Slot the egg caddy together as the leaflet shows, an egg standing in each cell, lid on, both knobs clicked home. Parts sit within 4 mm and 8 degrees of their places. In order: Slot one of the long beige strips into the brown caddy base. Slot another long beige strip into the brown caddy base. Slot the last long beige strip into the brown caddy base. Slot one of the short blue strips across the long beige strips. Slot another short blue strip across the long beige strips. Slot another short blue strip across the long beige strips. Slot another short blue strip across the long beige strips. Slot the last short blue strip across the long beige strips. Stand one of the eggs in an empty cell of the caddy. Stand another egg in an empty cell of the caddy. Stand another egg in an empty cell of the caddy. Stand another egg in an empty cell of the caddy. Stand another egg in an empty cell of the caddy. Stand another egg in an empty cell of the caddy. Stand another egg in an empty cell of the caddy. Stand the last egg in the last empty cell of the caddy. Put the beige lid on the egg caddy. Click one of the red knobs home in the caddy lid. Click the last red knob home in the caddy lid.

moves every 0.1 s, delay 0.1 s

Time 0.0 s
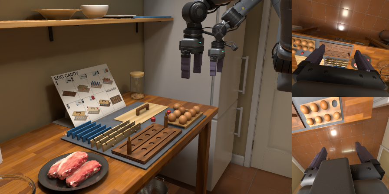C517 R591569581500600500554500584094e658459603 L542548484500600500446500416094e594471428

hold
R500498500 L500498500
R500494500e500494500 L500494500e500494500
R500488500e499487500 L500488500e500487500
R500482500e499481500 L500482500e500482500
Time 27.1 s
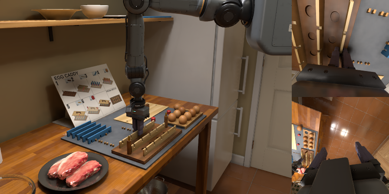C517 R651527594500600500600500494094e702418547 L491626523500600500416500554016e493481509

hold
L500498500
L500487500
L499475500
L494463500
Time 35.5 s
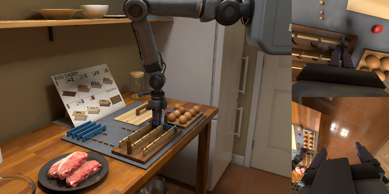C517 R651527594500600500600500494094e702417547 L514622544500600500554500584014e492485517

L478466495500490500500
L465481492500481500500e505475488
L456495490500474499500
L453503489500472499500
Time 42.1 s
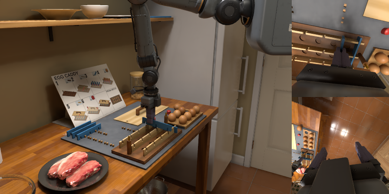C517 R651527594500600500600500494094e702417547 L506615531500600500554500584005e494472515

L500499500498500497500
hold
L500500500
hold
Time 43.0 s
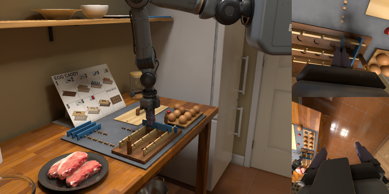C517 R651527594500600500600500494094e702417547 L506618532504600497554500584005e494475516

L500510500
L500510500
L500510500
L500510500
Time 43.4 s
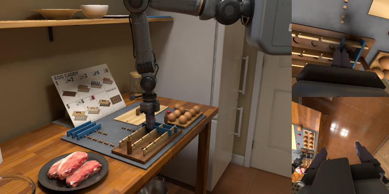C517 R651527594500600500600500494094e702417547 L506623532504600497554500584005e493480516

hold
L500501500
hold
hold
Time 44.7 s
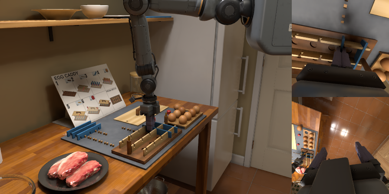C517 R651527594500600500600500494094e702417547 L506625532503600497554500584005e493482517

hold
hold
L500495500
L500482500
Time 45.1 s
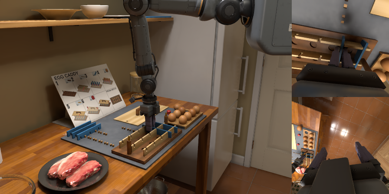C517 R651527594500600500600500494094e702417547 L506625532503600497554501584014e493482517

L496469501500499500510
L488460501500495500500
L478462499500489500500e509462490
L463479498500479500500
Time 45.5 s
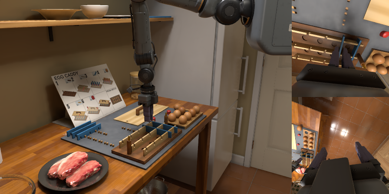C517 R651527595500600500600500494094e702417547 L501609532503600498547501588014e496466514

L453497499500472501500
L449506499500470501500
L449509499500469501500
L449511499500469501500
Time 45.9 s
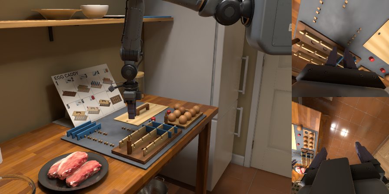C517 R651527594500600500600500494094e702417547 L482609531503600499510501599024e496466513

L450511499500469501500
L449510499500469501500
L449510499499470502500
L449510499499470502500
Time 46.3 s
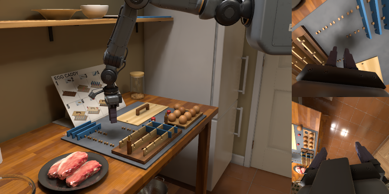C517 R651527594500600500600500494094e702417547 L459614531502600500463501593024e493476513

L452509499500471502500
L455509499500473502500
L460509499500476501500
L467508499500480501500
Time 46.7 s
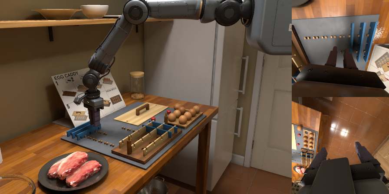C517 R651527594500600500600500494094e702417547 L439618530501600500428501569024e492490516

L474508500500486501500
L481509500500492501500
L489508499
L495504499500499501500
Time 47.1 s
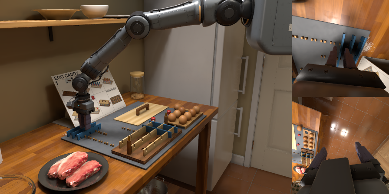C517 R651527594500600500600500494094e702417547 L428622530501600500416501555024e494506519

hold
hold
L500506500
L500513500
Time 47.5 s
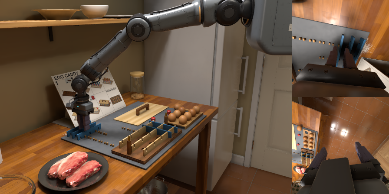C517 R651527594500600500600500494094e702417547 L428623530500600500416500554024e494508520

L501515500
L500512500500500500476
L500508500
L500505500
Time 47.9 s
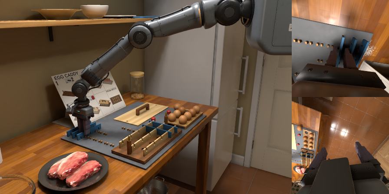C517 R651527594500600500600500494094e702417547 L428628530500600500416500554024e496515520

hold
hold
hold
hold
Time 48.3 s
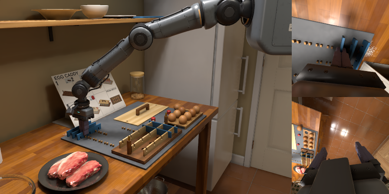C517 R651527594500600500600500494094e702417547 L428629530500600500416500554005e496516520

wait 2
L500488500
L500474500
L499460500
L504455500500502499500
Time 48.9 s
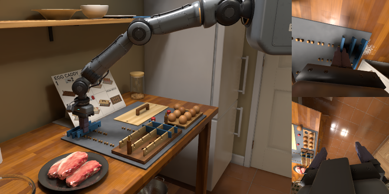C517 R651527594500600500600500494094e702417547 L428623530500600500416500554005e494508519

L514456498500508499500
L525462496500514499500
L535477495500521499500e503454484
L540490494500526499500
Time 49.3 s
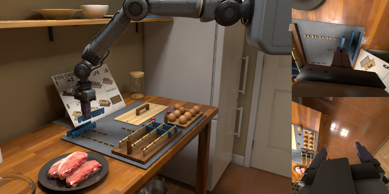C517 R651527594500600500600500494094e702417547 L435604529499600500425500566005e493479512

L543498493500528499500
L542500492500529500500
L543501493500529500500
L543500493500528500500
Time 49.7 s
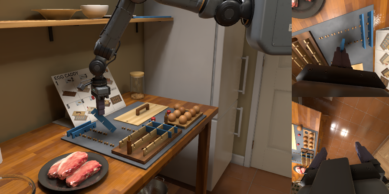C517 R651527594500600500600500494094e702417547 L454603526499600500460500592005e495467510

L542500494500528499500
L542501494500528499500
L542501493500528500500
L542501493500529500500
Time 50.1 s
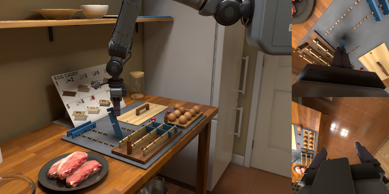C517 R651527594500600500600500494094e702417547 L473603523500600500502500600005e498461511

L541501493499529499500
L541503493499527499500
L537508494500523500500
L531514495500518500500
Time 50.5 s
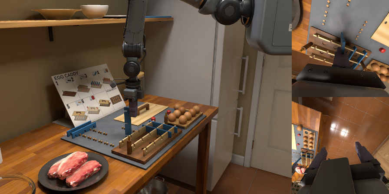C517 R651527594500600500600500494094e702417547 L489603520500600499539501592000e498459513

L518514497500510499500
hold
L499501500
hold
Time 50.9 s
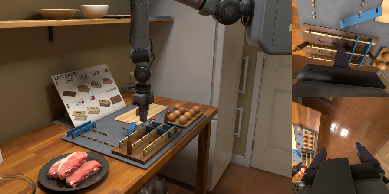C517 R651527594500600500600500494094e702417547 L497608519500600500555500584000e497463514

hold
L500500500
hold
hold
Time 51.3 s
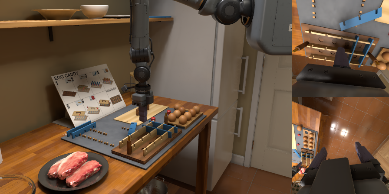C517 R651527594500600500600500494094e702417547 L497608519500600500554500584000e497463514

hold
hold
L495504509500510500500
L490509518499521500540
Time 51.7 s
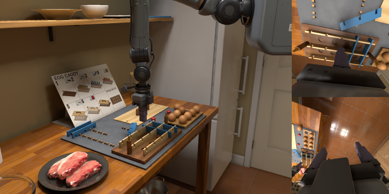C517 R651527594500600500600500494094e702417547 L497608519500600499556500583000e497463514

L488512522499526500540
L489512523499528499540
L488512523499529500540
L488512523499529500540
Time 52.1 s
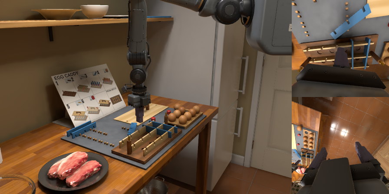C517 R651527594500600500600500494094e702417547 L492613529500600498584501554000e495470517

L488512523499528500535
L487512523499528500500
L488512521499526500500
L490512519499523500500
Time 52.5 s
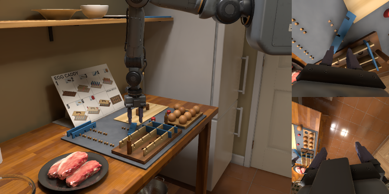C517 R651527594500600500600500494094e702417547 L487618538499600497598501519041e494476519

L493511514499516500500
L495509509499508500500
L497505504500503500500
hold
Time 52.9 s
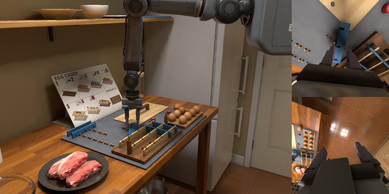C517 R651527594500600500600500494094e702417547 L483623544499600495600501494041e493484520

L500500500
hold
L500501500
L501507500
L501512500500500501500
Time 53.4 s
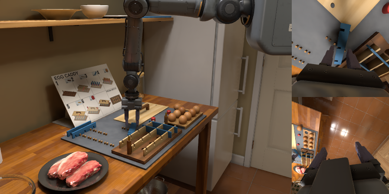C517 R651527594500600500600500494094e702417547 L483623545499600496600501493041e493484520

L501513500
L500510500
L500507500
L499504500
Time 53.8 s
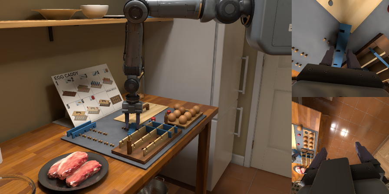C517 R651527594500600500600500494094e702417547 L484629545498600496600502493041e493490519

L500502500
hold
L500500500500500500460
L500500500
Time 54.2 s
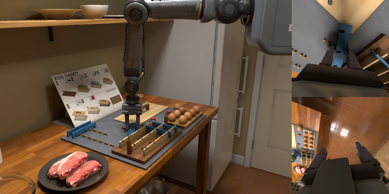C517 R651527594500600500600500494094e702417547 L483630545498600496600502493041e492490519

hold
hold
hold
hold
hold
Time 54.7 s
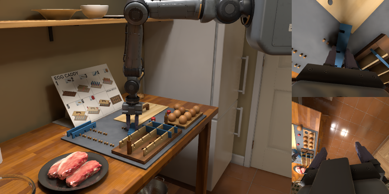C517 R651527594500600500600500494094e702417547 L483630545498600496600502493028e492490519

hold
L500489500
L500476500
L499463500
L500457500
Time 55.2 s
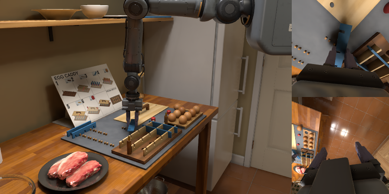C517 R651527594500600500600500494094e702417547 L483620545497600496600502493028e493480520

L500454500
L500455500
L500460500
L500465500e510470493
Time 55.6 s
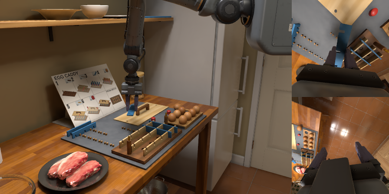C517 R651527594500600500600500494094e702417547 L483603545497600496600502493028e496466519

L501470500
L501475500
L500486500
L499495500
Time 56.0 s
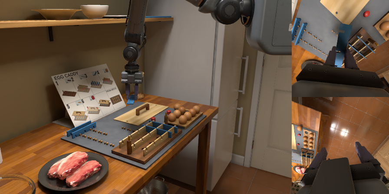C517 R651527594500600500600500494094e702417547 L484590545498600496600502493028e501453516

hold
hold
L501501501
L504502506501501499500
L510505515502502498500
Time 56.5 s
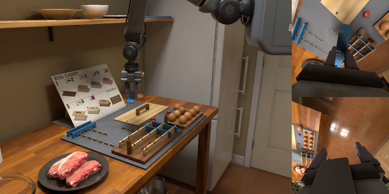C517 R651527594500600500600500494094e702417547 L484590545498600496600502493028e501453517

L518508525503503497500
L526511534504504495500
L534511543506505493500
L542510552508506492500
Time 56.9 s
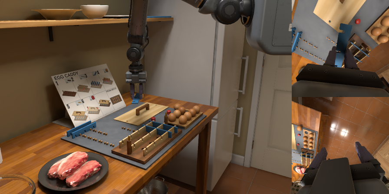C517 R651527594500600500600500494094e702417547 L493594557504600501599496488028e498461518

L550507560510506490500
L557501565512506487500
L563493570514505484500
L566484572515504482500e495544508
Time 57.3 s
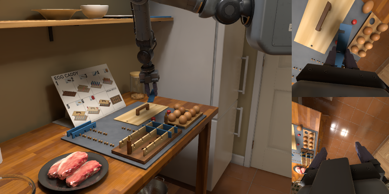C517 R651527594500600500600500494094e702417547 L513596581519597514596484478028e495472520

L566473572516503480500e497545507
L561463568516502478500
Re499500500 L552455562516500478500e502542505
L542453552515499480500e504541502
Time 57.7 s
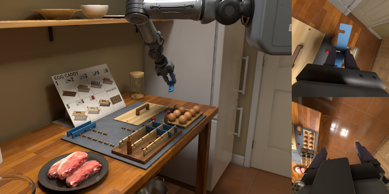C517 R651527594500600500600500494094e702417547 L541585612547582533587463468028e493492523

L530453542514498483500e505539499
L521452538513497484500e507538499
L514452532511496485500e510540500
L508452528511495487500e511537500
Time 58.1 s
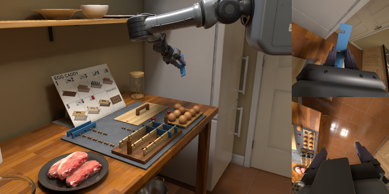C517 R651527594500600500600500494094e702417547 L556561634566554552575447460028e496515524

L501456523510495489500e512534500
L496461517509495490500e511528500
L493467513507495492500e509520500
L492476509505496494500e507515500
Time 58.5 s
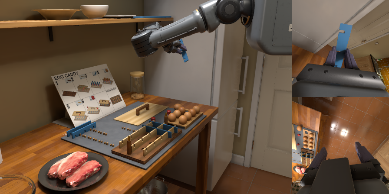C517 R651527594500600500600500494094e702417547 L556544642569537562569442458028e500525524

L494483505504497496500e505511500
L496491502e503506500
L498497501
hold
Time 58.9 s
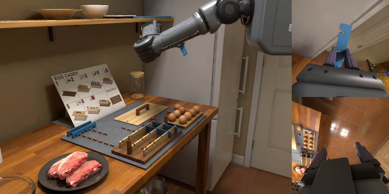C517 R651527594500600500600500494094e702417547 L553536645568529567568440457028e502529523

hold
hold
L501501498500500497500
L501504494499500490500
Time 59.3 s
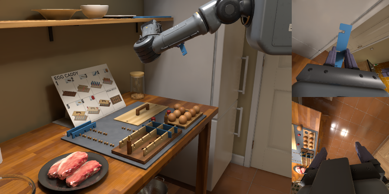C517 R651527595500600500600500494094e702417547 L553536645569528567567439457028e503530523

L499508489498499481500
L494510484497498475500e515529477
L487514478496497471500e518530470
L479515475497496471500e521529466
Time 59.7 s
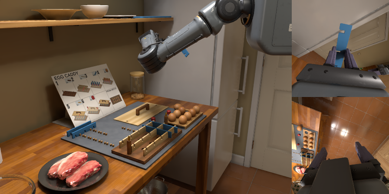C517 R651527594500600500600500494094e702417547 L551540639573509568547421461028e507538517

L476515474498496475500e521524467
L478512477499496481500e517517473
L485507485500497489500
L494503494
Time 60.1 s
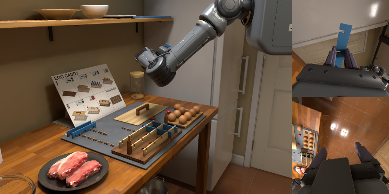C517 R651527594500600500600500494094e702417547 L541546628567487573519408466028e516550502

hold
L500499501500500500500
hold
L500500500
L496502496500499498500
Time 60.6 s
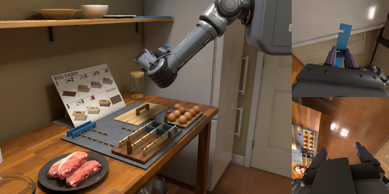C517 R651527594500600500600500494094e702417547 L541546628567486573518408465028e517550502

L488506487500498492500
L476512474499495486500
L464518460500492481500
L456522447500491480500e528508455
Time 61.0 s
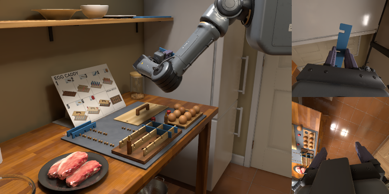C517 R651527595500600500600500494094e702417547 L531551617558474578503406467028e524554491

L455522439501490481500e528503453
L458518439501489484500e528500457
L468514449501491489500
L481507468501495494500
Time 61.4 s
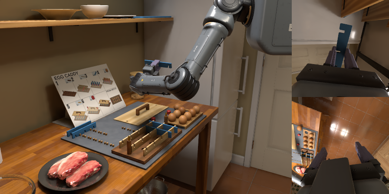C517 R651527594500600500600500494094e702417547 L513559591538463585486407465028e536554473

L492502488
hold
hold
L501500500
